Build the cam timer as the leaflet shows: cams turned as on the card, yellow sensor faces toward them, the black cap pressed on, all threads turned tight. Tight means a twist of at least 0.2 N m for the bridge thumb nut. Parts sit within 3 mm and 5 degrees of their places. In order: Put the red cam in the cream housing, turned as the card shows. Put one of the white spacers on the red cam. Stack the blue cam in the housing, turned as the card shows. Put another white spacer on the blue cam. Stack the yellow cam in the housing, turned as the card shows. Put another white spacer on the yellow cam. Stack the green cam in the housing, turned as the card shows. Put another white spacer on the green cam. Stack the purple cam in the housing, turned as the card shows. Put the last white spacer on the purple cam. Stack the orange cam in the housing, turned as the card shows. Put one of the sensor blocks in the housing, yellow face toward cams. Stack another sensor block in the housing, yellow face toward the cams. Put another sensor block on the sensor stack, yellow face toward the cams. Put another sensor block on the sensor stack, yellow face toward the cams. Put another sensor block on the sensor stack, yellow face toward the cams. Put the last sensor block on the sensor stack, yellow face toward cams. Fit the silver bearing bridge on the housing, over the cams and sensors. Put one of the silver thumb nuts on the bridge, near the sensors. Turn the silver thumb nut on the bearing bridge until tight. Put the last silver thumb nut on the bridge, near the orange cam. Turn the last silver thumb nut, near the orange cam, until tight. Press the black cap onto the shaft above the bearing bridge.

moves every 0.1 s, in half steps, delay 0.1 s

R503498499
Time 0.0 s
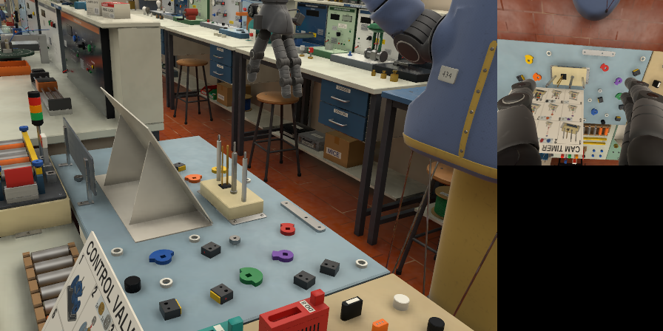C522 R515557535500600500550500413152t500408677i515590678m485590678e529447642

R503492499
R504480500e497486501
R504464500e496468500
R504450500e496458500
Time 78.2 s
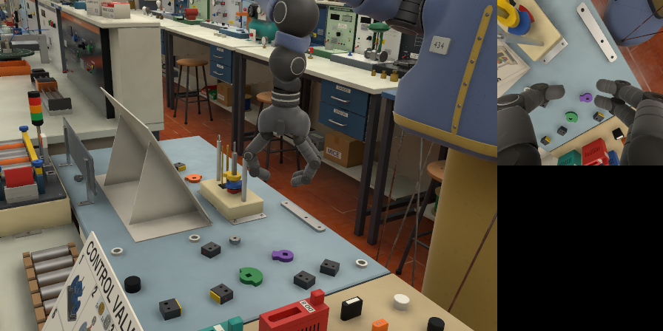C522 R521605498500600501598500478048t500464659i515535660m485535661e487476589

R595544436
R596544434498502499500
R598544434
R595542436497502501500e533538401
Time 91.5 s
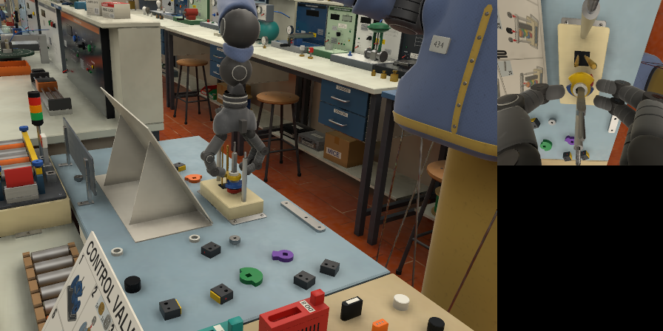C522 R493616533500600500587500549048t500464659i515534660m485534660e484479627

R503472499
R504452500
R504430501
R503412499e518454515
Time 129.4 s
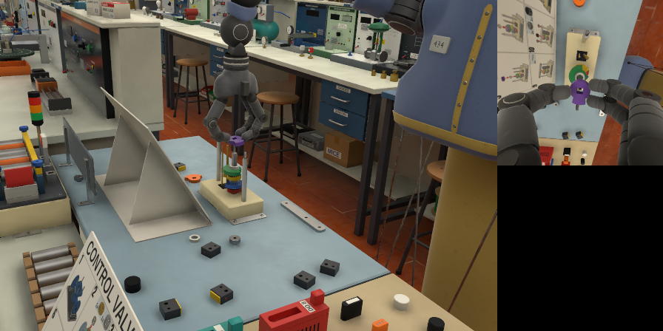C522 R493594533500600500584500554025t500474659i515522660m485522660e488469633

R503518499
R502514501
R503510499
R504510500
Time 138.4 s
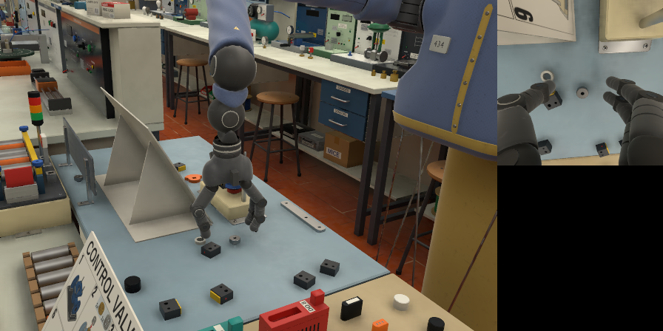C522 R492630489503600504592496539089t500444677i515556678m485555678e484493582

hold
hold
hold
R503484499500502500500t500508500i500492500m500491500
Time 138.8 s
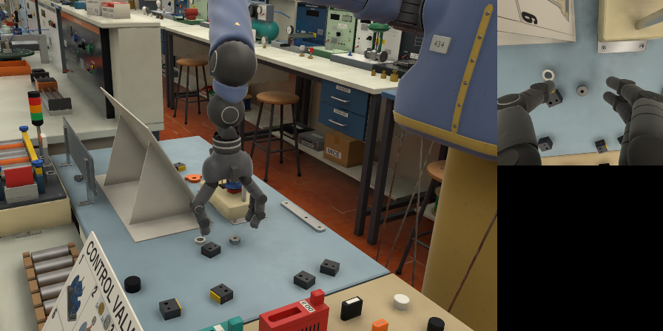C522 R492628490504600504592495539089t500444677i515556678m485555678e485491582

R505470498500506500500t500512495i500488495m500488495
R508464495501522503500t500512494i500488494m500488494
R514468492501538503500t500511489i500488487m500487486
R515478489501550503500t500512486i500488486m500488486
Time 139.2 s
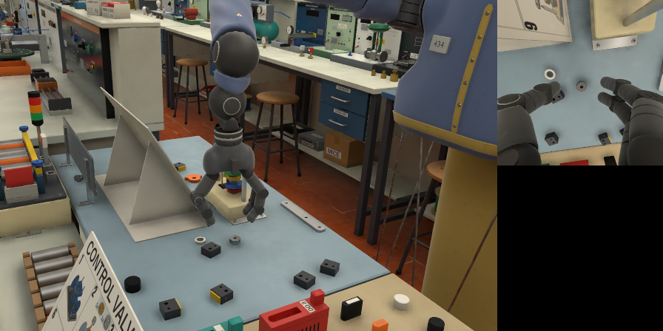C522 R493623489503600504596496528065t500456672i515543673m485543673e485489583

R516488491503560503500t500511488i500489489m500489489e497516497
R514494490503564503500i500490494m500491495e497518497
R511494493501566503500i500498498m500498498e497518501
R507494494501566503500t500502499i500496499m500496499
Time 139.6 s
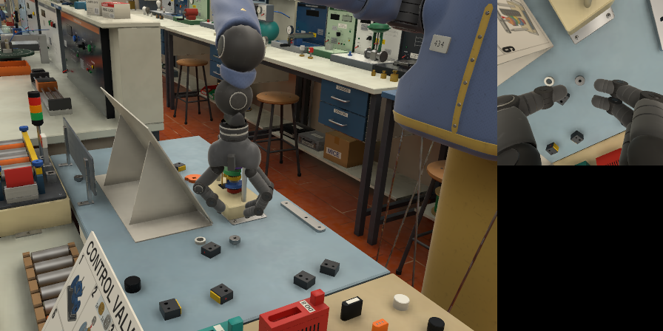C522 R496621487503600503599498483039t500468659i515530660m485530660e484491583

R501494496501566503500t500503500i500497500
R494498498501566503500t500494505i500498500m500498500
R488500498501566503500t500501499i500495499m500496499e495516507
R485502499501566503500t500502499i500499500m500499500e502492494
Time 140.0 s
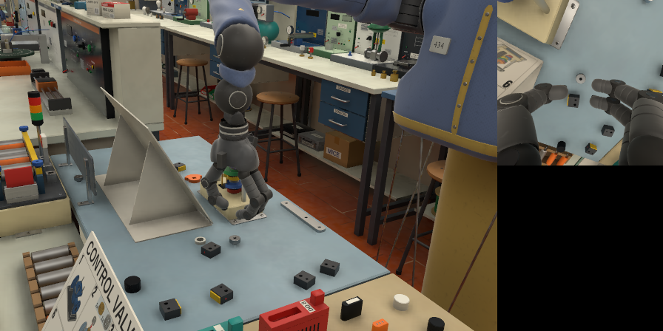C522 R495620486503600502578500438037t500467660i515527660m485527660e483495585

R482502497500566504500t500508496i500497499m500497499e501494496
R479504499500566504500t500503500i500501501m500501501e497516503
R477508500501566503500e494526511
R476510502499566502500
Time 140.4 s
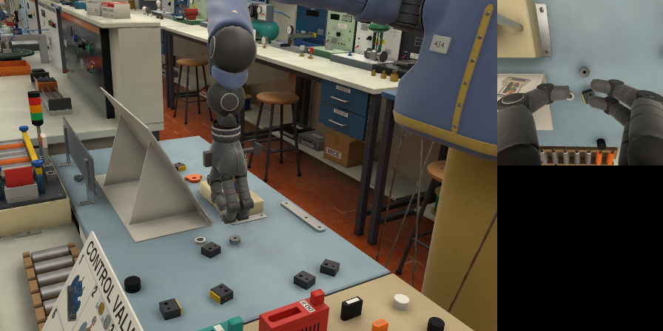C522 R490622486501600502538501408030t500473658i515525660m485525660e483495585

R477508500501566503500i500501500e495524509
R477506500501566503500e501498498
R479508499501566503500e501496498
R481506499499564504500e497518503
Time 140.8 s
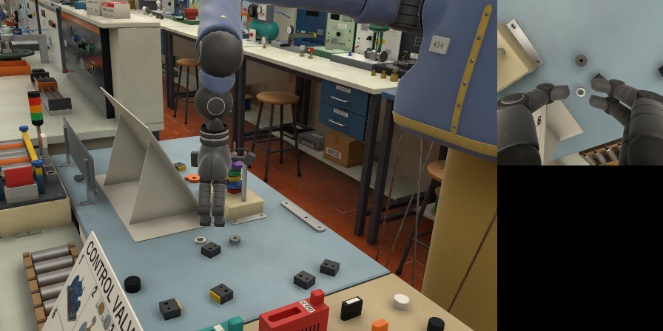C522 R484624486501600502488502401032t500472659i515526660m485526660e483498585

R478504502499564504500e494528511
R478506502499558502500e495530507
R480508501499550502500e497530503
R485516501499542502500e497530503
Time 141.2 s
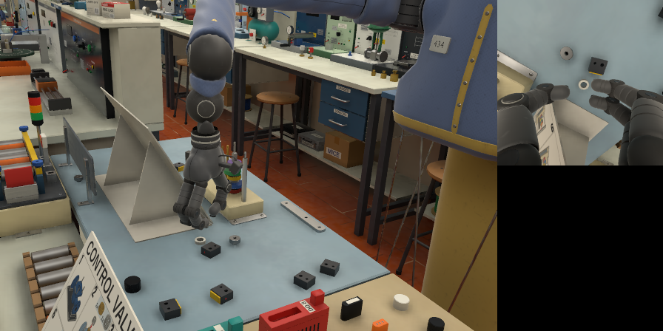C522 R479626486501600501446501416032t500472659i515527660m485526660e482502587

R489528502499532502500e497530503
R496528500499518502500
R500522500
R503510499
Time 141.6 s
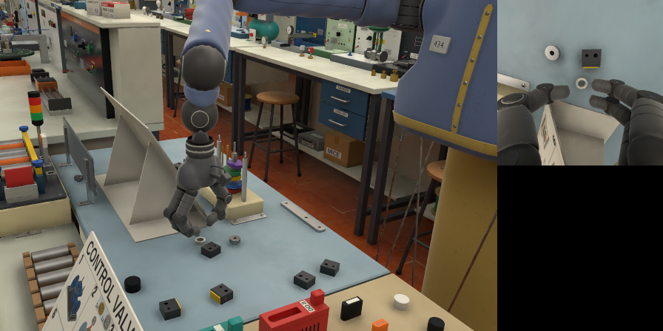C522 R477632487500600500430500429032t500472659i515527660m485526660e481507588

hold
R502496501
hold
hold
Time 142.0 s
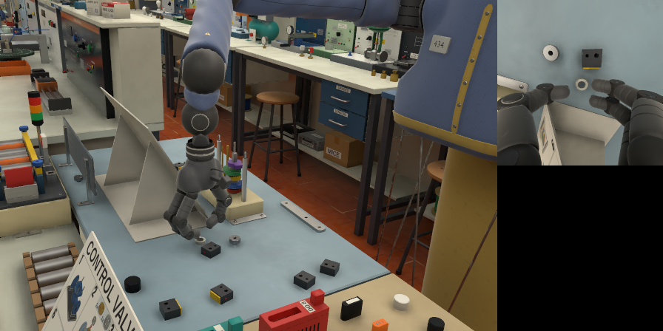C522 R477633487500600500430500429032t500472659i515527660m485526660e481509588

R503498499
R503500499
R503506497
R501512496
R501518496
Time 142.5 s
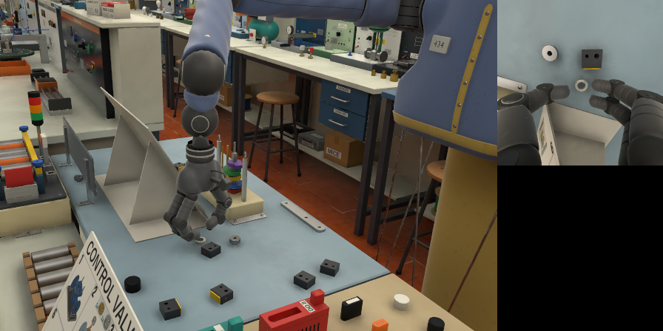C522 R477634486500600500430500429032t500472659i515527660m485526660e481509587

R503520499
R504520500
R504516500
R503510499
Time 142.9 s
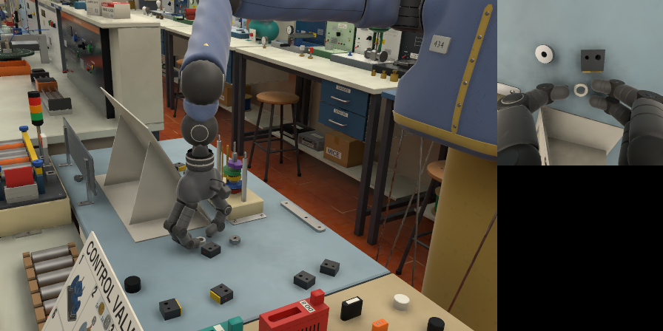C522 R477639486500600500430500429032t500472659i515527660m485526660e481512586

R503504499
hold
hold
Rt500505500i500495500m500495500
hold
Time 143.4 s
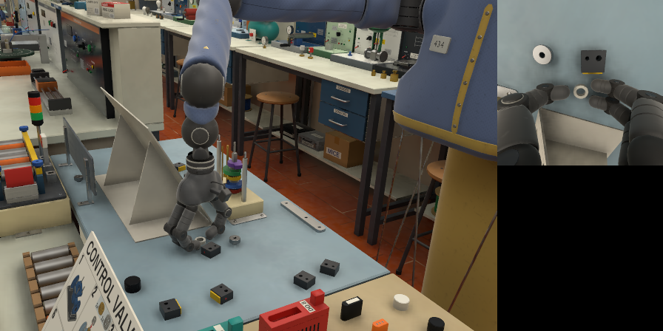C522 R477640486500600500430500429031t500472659i515526660m485526660e481513586

Rt500505500
Rt500503500i500496500m500496500
Rt500502500i500496500m500496500
Rt500502500i500496500m500496500
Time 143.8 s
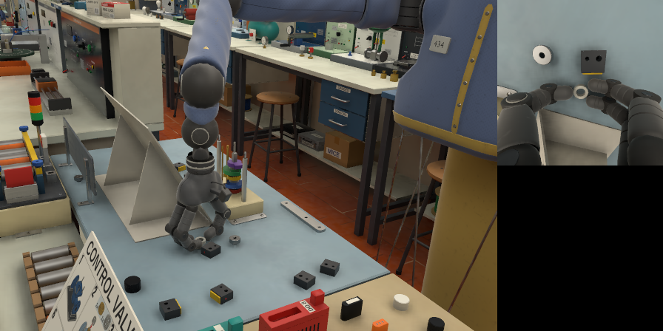C522 R477640486500600500430500429021t500477658i515521659m485521660e481513586

Rt500503501i500496501m500496501
Rt500504501i500496501m500496501
Rt500499500i500496500m500501500
R502500501i500495500m500501500
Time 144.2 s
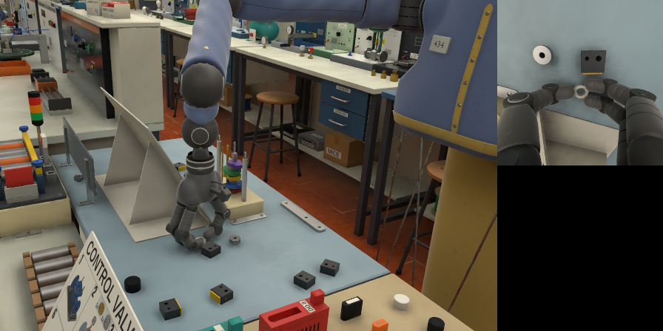C522 R477640486500600500430500429014t500480659i515516660m485517661e481513586

Rt500501499i500499499m500498499
Rt500504498i500499499m500497499
R504492501t500505498m500496499
R504476500500498500500i500499499e500484500
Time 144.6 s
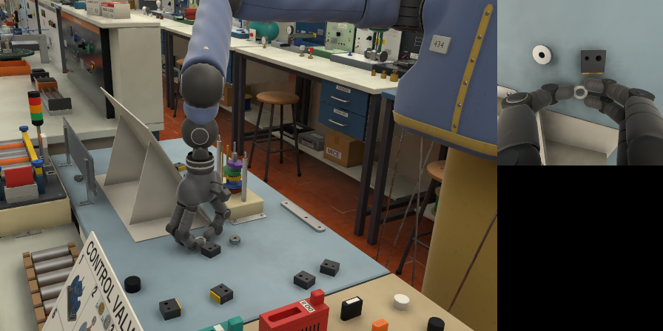C522 R477640486500600500430500429014t500479658i515515660m485517660e481513586

R510454502500490500500i500498499
R519436505500476500500t500503499
R526432510500458500500
R527432514500444500500e503444514
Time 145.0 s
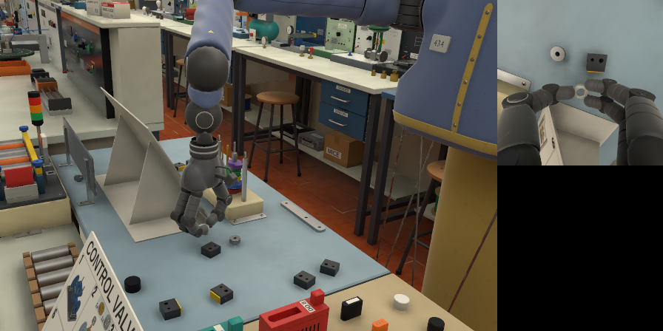C522 R479630487500600500440499420014t500480658i515516660m485517660e481507588

R526438523503436499500
R519440529503432499500
R511442534501430498500
R505446538501432498500e504452536
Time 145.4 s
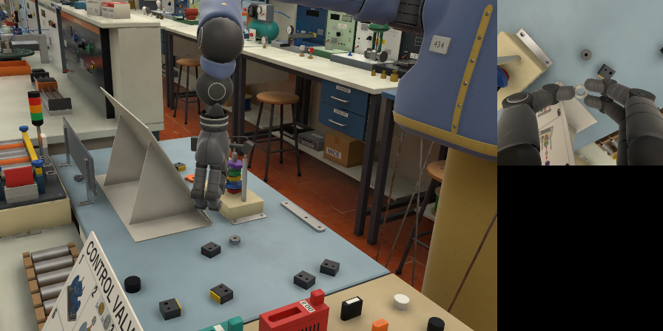C522 R484617492499600500485500401013t500480658i515516660m485517661e482495593

R502448539501432498500e506448534
R503446537501432498500e508450535
R502448539500432500500e508458535
R504448540502432501500e509456538
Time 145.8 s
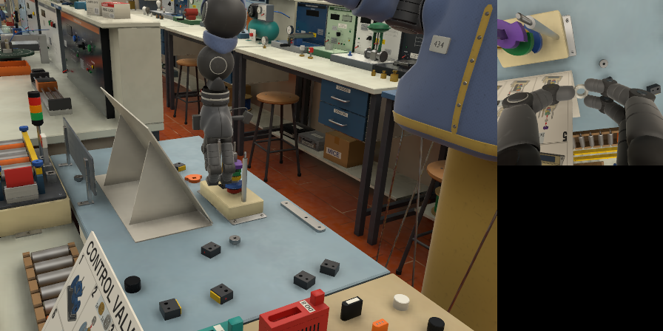C522 R484606501500600499536500407013t500480658i515516660m485517661e483483602

R504448540503432499500e509456538
R507450539503432499500e510462536
R508456540501432498500e511462538
R510460540501430498500t500502500i500497499m500495498
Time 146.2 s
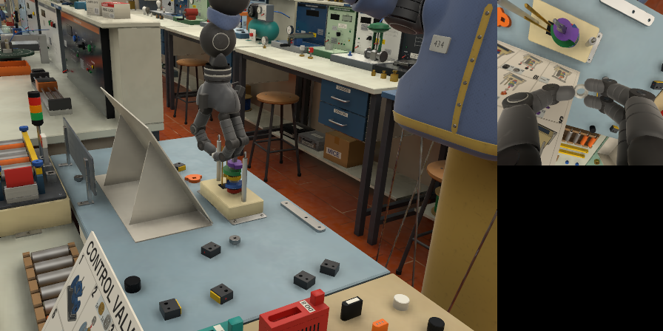C522 R484595510500600500578500437013t500480658i515516660m485517661e485473611

R512464541500430500500
R516474542500432500500
R518482543502432501500e512476537
R520488544502432501500e512478535
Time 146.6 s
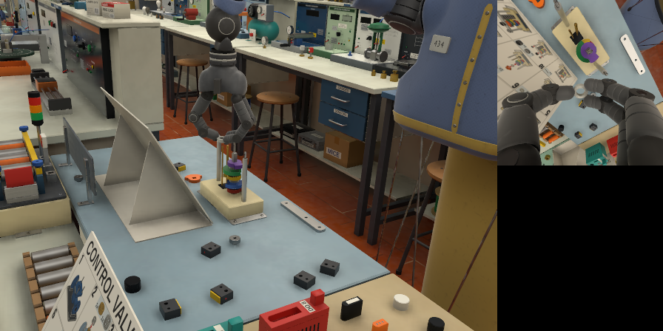C522 R487589520500600499599500485014t500480659i515515660m485517661e488466621

R522494543501436498500e508488535
R523496541501442498500e505494536
R521500536500450500500e506496530
R517504528500460500500
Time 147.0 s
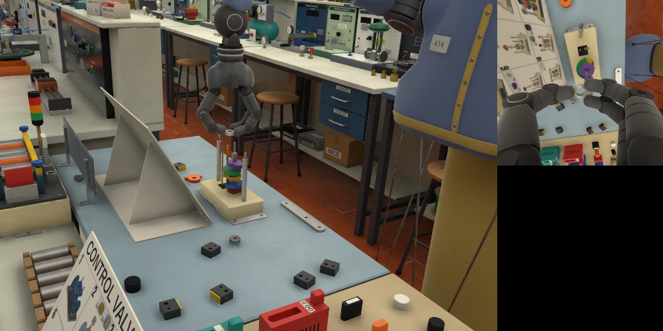C522 R491588529500600500595500531014t500480659i515515660m485517661e491461629

R514508520503470499500
R508514512503482499500
R507512505500492500500
hold
